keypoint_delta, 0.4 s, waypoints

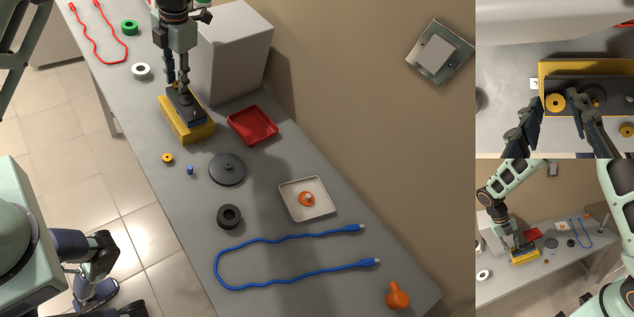R -88 563 621, 0 100 0, 73 0 -68, 36. Base. Camera 675, 11 82 56, 99 -14 0

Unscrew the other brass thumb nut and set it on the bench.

R500499500549500516455500481 B500500500
